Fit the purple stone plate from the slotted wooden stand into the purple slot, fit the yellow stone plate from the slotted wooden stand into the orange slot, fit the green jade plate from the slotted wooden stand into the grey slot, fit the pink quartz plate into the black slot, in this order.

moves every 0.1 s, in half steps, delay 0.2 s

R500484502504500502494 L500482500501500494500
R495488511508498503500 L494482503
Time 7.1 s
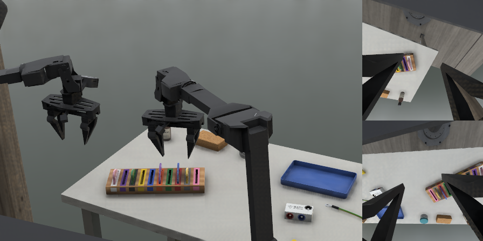C526 R489688580501600498407501537066 L422683597498600500407498538066

R488492529512494501489 L483484506
R479500554520490500500 L462482515
R472508577528486499494 L440478525
R466514593532484498500 L425474535
R463516602536482498493 L419476536
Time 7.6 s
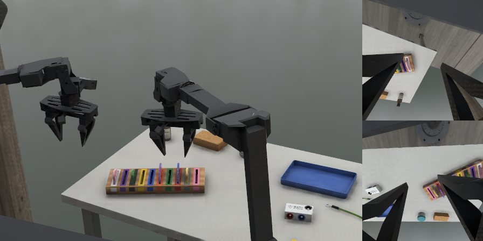C526 R488689584501600503406500535047 L419684597497600499408498538066

R463516606536480498500 L423478533
R460514608538480499494 L434482526
R461512604538480499500 L447482520
R464510598538480499493 L462484513
R467512587538480499500 L475482509
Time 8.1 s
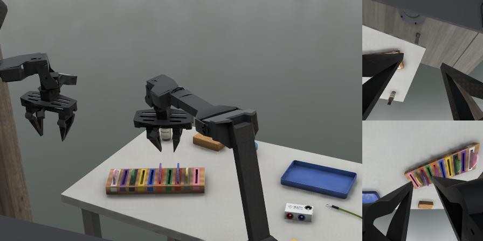C526 R482696604502597524403497523034 L405683603498600499407498538066

R473520571536480498494
R476526568531486498500
R479536568520492500493
R485544557512498501500
R493548539508500503500
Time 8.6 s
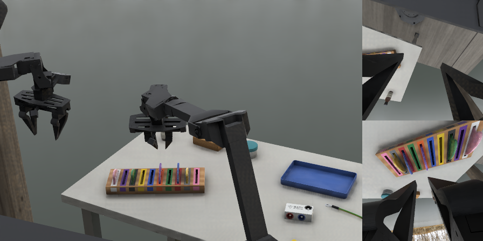C526 R478703619501590544401495511014 L402683605498600499407498538066

R501540524506502501500
R504530513
R505518507
hold
hold
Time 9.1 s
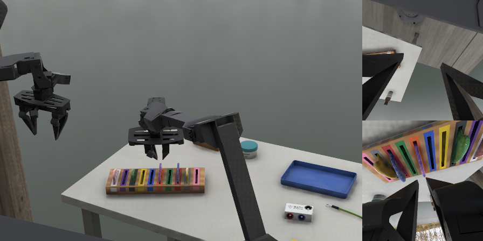C526 R476714624501589545401496510014 L402683605498600499407498538066

hold
R501490506504502502500
R496494503503500504500
R490502503
R490510501
R492516501
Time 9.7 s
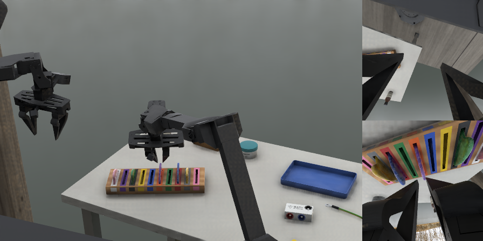C526 R476716624500589546401495510014 L402683605498600499407498538066

R494520501
R494520501
R494522501
R494520501
R494516501
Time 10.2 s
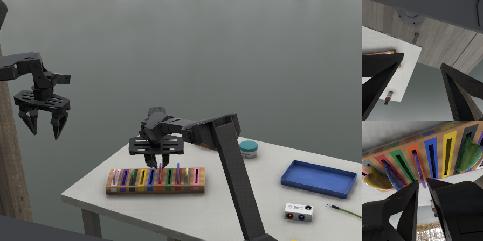C526 R476722624500589545401494511014 L402683605498600499407498538066

R494508501
hold
hold
R494490503
R494490503504498502486
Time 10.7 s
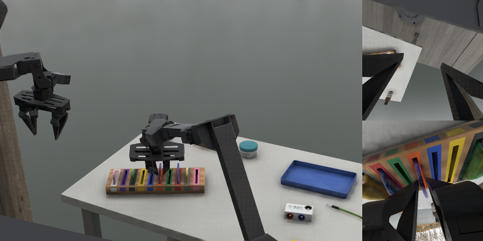C526 R476726624500589545401495511014 L402683605498600499407498538066

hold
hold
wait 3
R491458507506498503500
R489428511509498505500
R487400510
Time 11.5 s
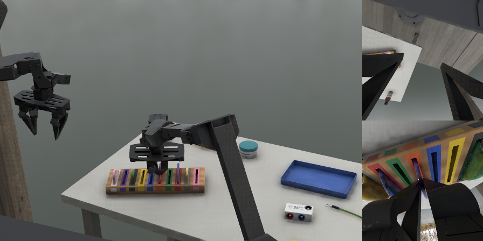C526 R475727624500589546401494510005 L402683605498600499407498538066

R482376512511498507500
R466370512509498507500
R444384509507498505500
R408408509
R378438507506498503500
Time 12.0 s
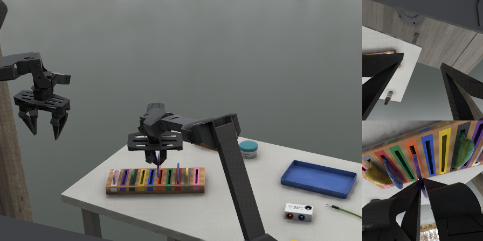C526 R474717625500589545401494510006 L402683605498600499407498538066

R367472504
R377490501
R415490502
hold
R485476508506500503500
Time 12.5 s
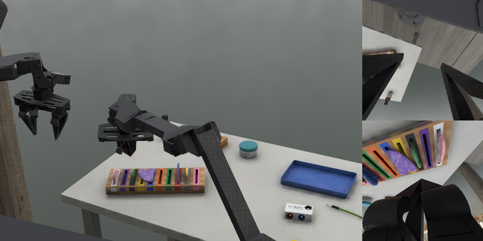C526 R453711625499589545401494510000 L402683605498600499407498538066

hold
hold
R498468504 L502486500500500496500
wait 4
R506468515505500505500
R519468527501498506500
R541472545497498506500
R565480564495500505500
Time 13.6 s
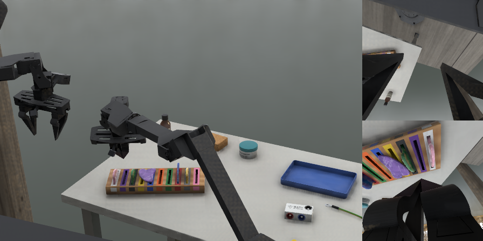C526 R450712625500589545401495509000 L402683605498600499407498538066

R578492572493502505500
R576502568493504505500
R556518551496504503500
R532530532498504504500
R512526518
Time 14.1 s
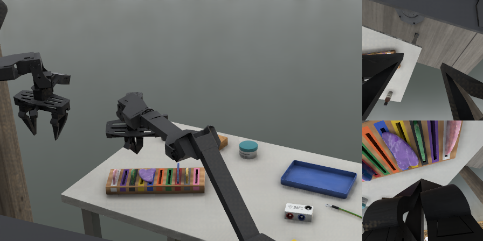C526 R461714634498592539401494508000 L402683605498600499407498538066

R499512510504500502500
R499502506
hold
hold
hold
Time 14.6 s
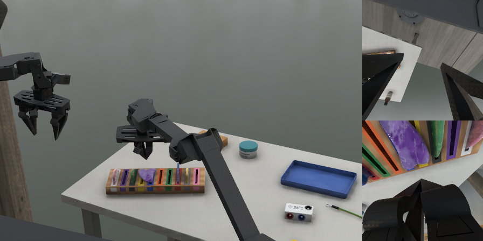C526 R465721638498593537401494510000 L402683605498600499407498538066

hold
R496494501
R490500499504498502500
R488496497506498503500
R487484494508498503500
R487476492
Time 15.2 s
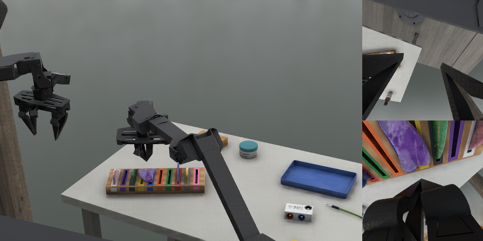C526 R465723637498593537401494510000 L402683605498600499407498538066

R487466492
R488454497
hold
hold
hold
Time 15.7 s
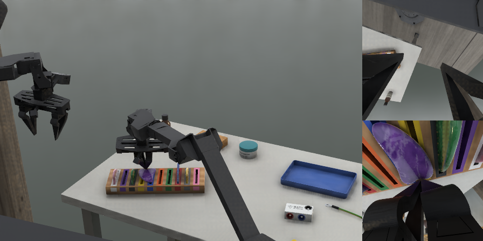C526 R464728635499593536401495509000 L402683605498600499407498538066

R490446499
R491444491
R490444483511500505500
R489444476
R487446472
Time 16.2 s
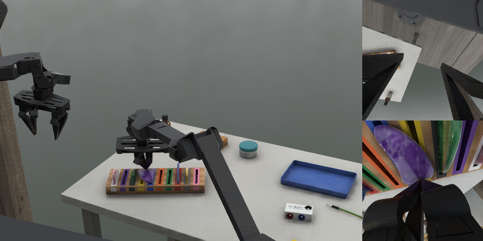C526 R465728634499593536401495510000 L402683605498600499407498538066

R488450468
R490452469
R490454469
R488456468
R488456470
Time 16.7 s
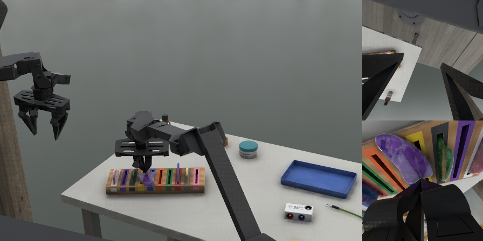C526 R465727628499593537401494510000 L402683605498600499407498538066

R487458474
R488458482
hold
R490458497
hold
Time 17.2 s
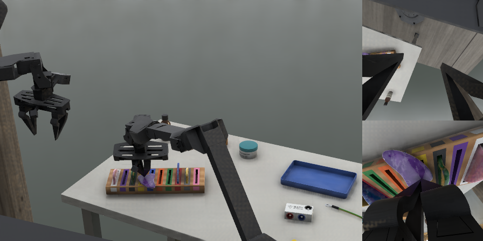C526 R464727623498593538401494510000 L402683605498600499407498538066

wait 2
R490474503503500504500
R488486501
R488480497
R489472491505500505500
R492470483
R491470477
R489470478
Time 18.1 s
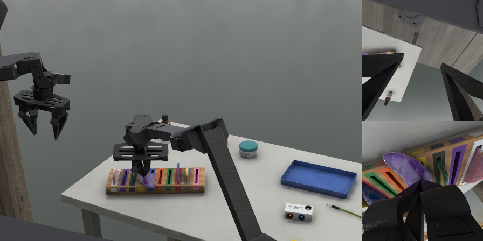C526 R464727622498592538401494510000 L402683605498600499407498538066

R488470480
hold
hold
hold
hold
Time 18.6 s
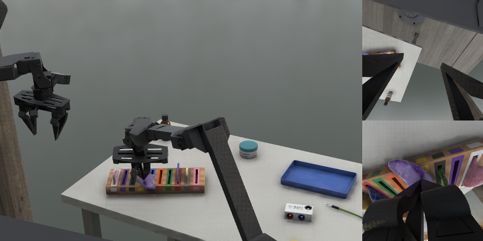C526 R464727619498593538401494510000 L402683605498600499407498538066

R492468503503498504500
R493464511502498502500
R493460525
R495460542
R500472552
R506482553
R507494541504502502500
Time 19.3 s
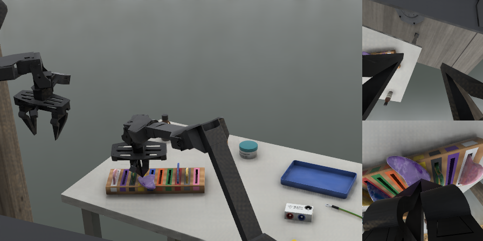C526 R463725620498593537401494509000 L402683605498600499407498538066

R507500525
R499484512505500505500
R491462507509500505500
R492460501509500505500
R493460495
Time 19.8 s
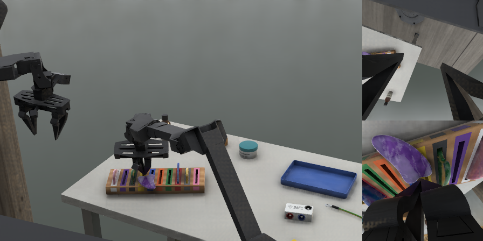C526 R464727625498593536401494510000 L402683605498600499407498538066

R491456493
R489454491
R489454491
R489456491
R489456491
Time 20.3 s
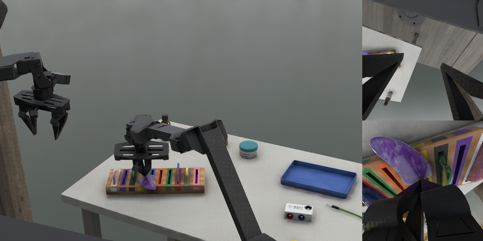C526 R464727624498593537401494510000 L402683605498600499407498538066

R489456493
R489456495
hold
hold
hold
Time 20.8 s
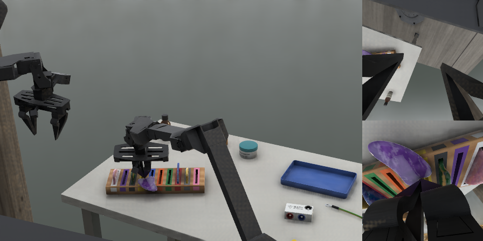C526 R464727622498593537401494510000 L402683605498600499407498538066

hold
R487434504
R485416504509496505500
R486422500509490495500
R486440498508484485510
R487452494509482477508
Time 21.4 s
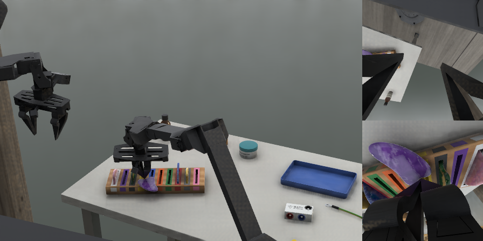C526 R464727621499593536401495510000 L402683605498600499407498538066

R487458492509480473503
R487464492510478471500
R489468493508478469505
R489468491508478469500
R489470489508478469504
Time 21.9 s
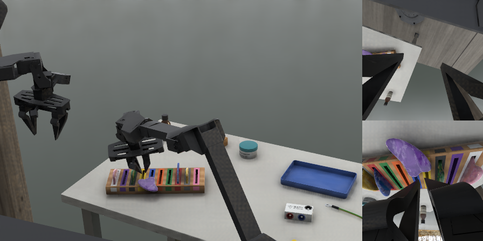C526 R464722619510592538401511499009 L402683605498600499407498538066

R492476485508478469500
R494482483506478468504
R494486481506478468500
R496488481504478466500
R496488481506478467500
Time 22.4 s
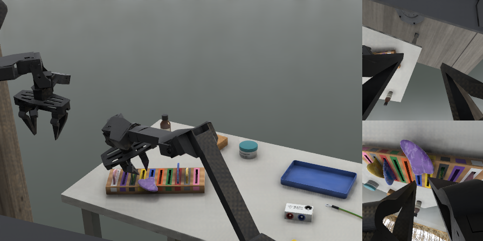C526 R463720616524587542407533486022 L402683605498600499407498538066

R494488483506478467500
R494490483506478468500
R494492483506478468500
R496494483506478468500
R496496483506478467500
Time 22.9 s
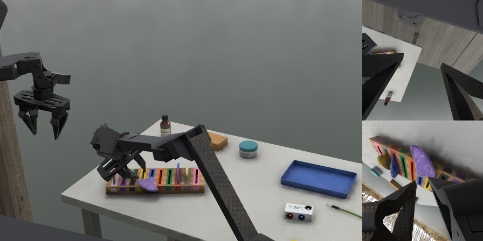C526 R463720612537579548420553474022 L402683605498600499407498538066

R494498483506478467500
R494498483506478467500
R492498483506478467500
R492498483506478468500
R494498483506478470500
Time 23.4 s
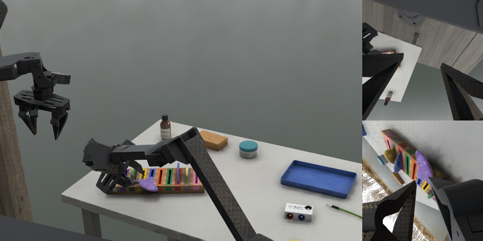C526 R463722609547569555438570465022 L402683605498600499407498538066

R494496485505480472500
R495494491504486480500
hold
R496488500
hold
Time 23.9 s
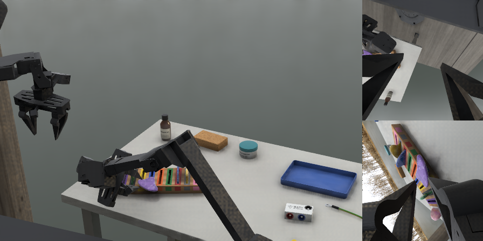C526 R462724605551558563458581459022 L402683605498600499407498538066

hold
R498496504
R501506506504500500500
R503514506
R505516509
R510512513504502500500
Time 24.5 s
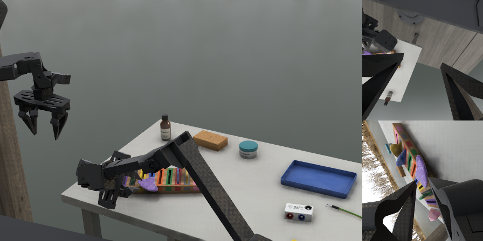C526 R462725605552557564460582459022 L402683605498600499407498538066

R516508520
R521500527
R524492531502500500500
R522488531
R519486527
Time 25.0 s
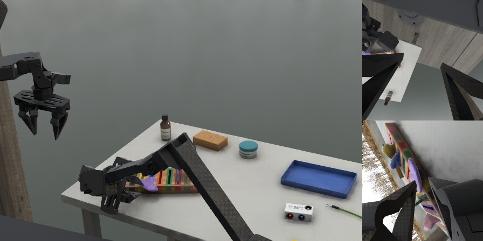C526 R464730607552556564460582460022 L402683605498600499407498538066

R512486520
hold
hold
hold
R501486506504500500478
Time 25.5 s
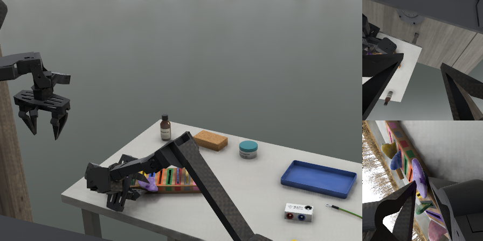C526 R467730610553557563460582459022 L402683605498600499407498538066

hold
hold
hold
hold
R500494502
hold
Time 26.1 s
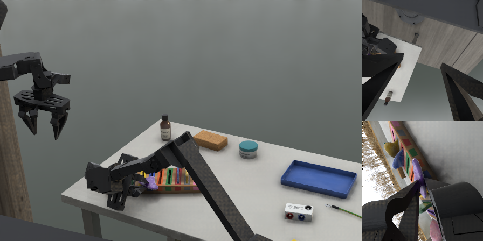C526 R467729611553555565462584461010 L402683605498600499407498538066

hold
R497466508503500506500
R497442512507500507500
R496426514
R499424512507500509500
R493424507505500509500
R493410507
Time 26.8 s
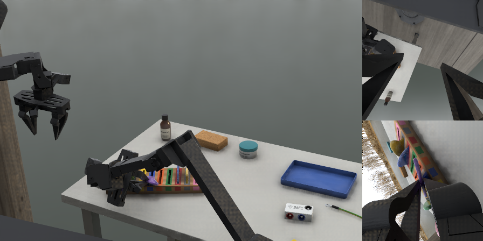C526 R468725612553554566462584462005 L402683605498600499407498538066

R495400509
R497398510
R497406510
R499416510
R499430508
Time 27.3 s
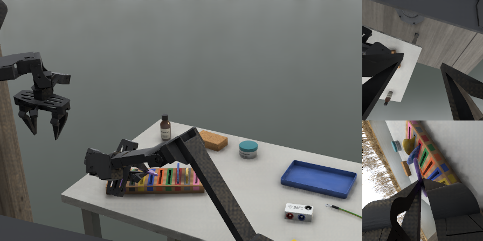C526 R468718612553555565462584461005 L402683605498600499407498538066

hold
hold
hold
hold
R493450511510504517500
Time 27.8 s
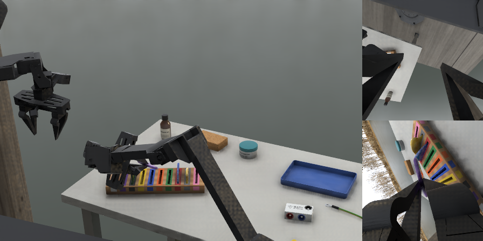C526 R468713612553555565462584461005 L402683605498600499407498538066

R486450514512510530500
R482448518513514540500
R481446522515516544500
R481444522515516544500
R481440522514516546500
R479438522514516546500
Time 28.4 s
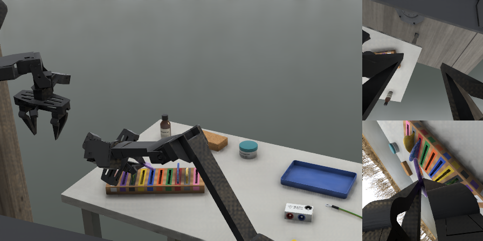C526 R465713613548561563446577466005 L402683605498600499407498538066

R479438522514516546500
R481440522515516544500
R481440522515516544500
R481440522513514544500
R479438522514514546500
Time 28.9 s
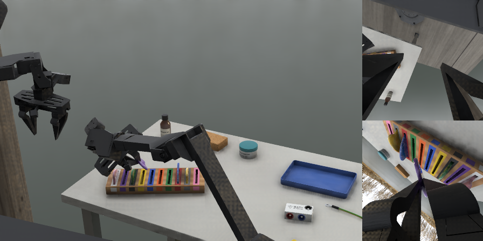C526 R461711615538569561425562476005 L402683605498600499407498538066

R479438522514516546500
R479438524514516546500
R479438524515516544500
R481438522513516544500
R483442520513516544500
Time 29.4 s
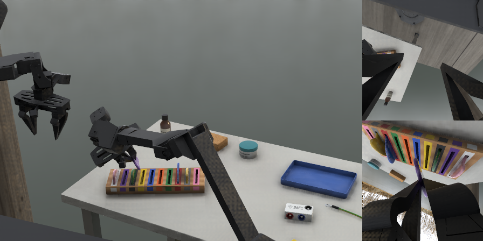C526 R458711618526575560410542487005 L402683605498600499407498538066

R486446518513516542500
R488446519513516542500
R488448515513514542500
R490450513511514542500
R490456515511514542500
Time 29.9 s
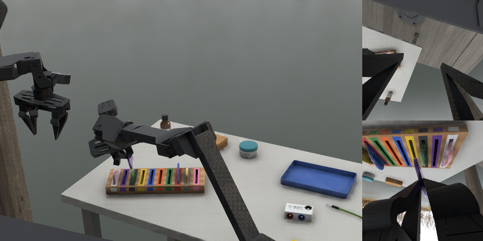C526 R454710620514578561402519498005 L402683605498600499407498538066

R488476517509514537500
R486500518506514531500
R484516514
R487532510505504511500
R491536507
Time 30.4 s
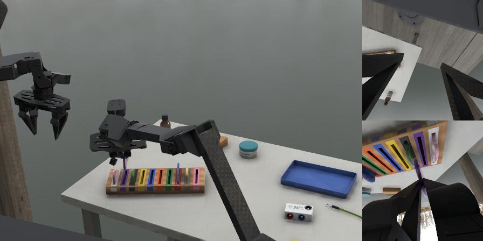C526 R451711622502578562400497508005 L402683605498600499407498538066

R495524505
R496506503
hold
hold
hold
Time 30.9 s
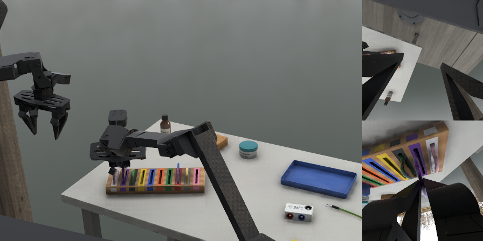C526 R450719623502578562401495510005 L402683605498600499407498538066

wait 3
R494494503
R492500503504498502500
R490504503
R492502503
R492500503
R494502501
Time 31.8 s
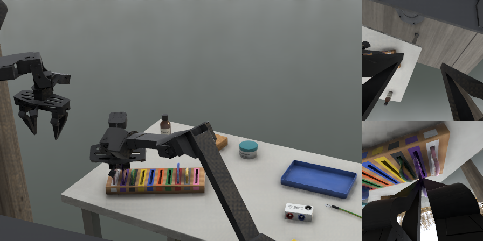C526 R450721623501578562401494509005 L402683605498600499407498538066

R494506501
R494508501
R494508501
R494504501
hold
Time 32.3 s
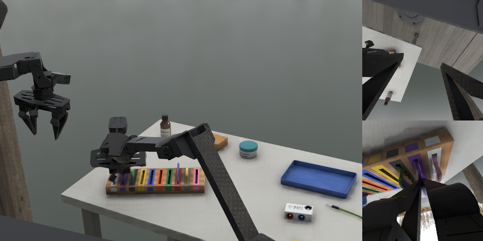C526 R450725623501578562401494509005 L402683605498600499407498538066

hold
R494490501504500502500
hold
hold
R494490501502498502510
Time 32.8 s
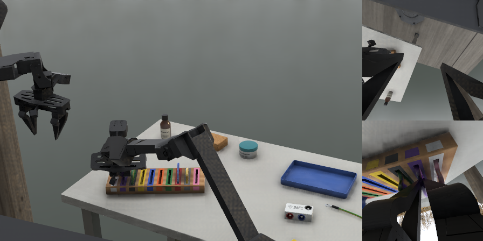C526 R450727623501578563401494509005 L402683605498600499407498538066

R494490501502498502509
hold
R494486501
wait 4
R491446505507498505500
R489408507509498507500
R499374508
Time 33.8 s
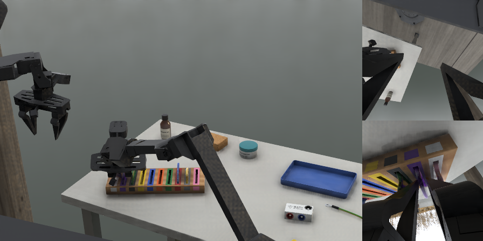C526 R450727623501578563401494509014 L402683605498600499407498538066

R515348512
R551368510505500511500
R591406511497502510500
R626442512489502507500
R638460511487504506500
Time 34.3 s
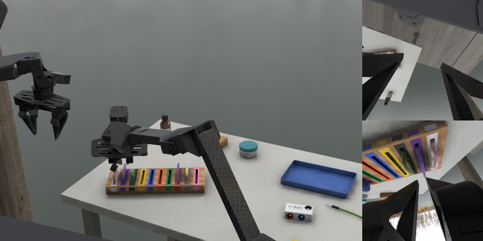C526 R452714623499578562400493507014 L402683605498600499407498538066

R636462509487502506500
R626460506489502507500
R618462505489502507500
R608466505491502507500
R592474505493502505500
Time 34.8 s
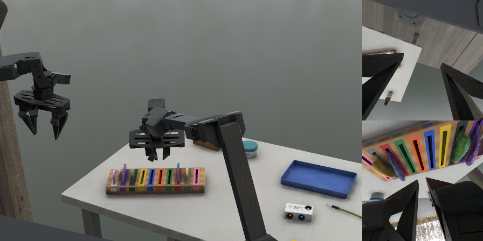C526 R479714624499586551401494508014 L402683605498600499407498538066

R572482507497502506500
R546502504500502504500
R524516503500502502500
R510510503
R503504504
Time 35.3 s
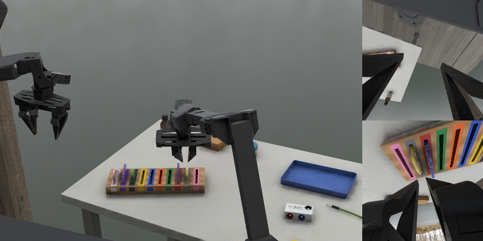C526 R494717624498590544401493510014 L402683605498600499407498538066

hold
hold
R503490504
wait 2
R500492502502502500500
R498496500500500498500
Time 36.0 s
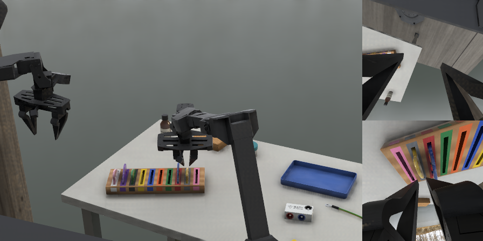C526 R495719624498590544401493510014 L402683605498600499407498538066

R496504500502500498500
R492512501
R490518503
R490520503
R492516503
R494510503
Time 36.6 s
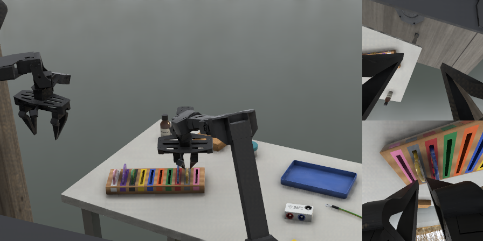C526 R495722624500590543401495511014 L402683605498600499407498538066

hold
hold
hold
R494490501504500502486
hold
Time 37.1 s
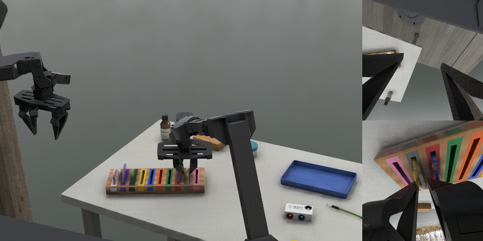C526 R495726624500590543401495510014 L402683605498600499407498538066

hold
hold
hold
hold
R491458507508498503500
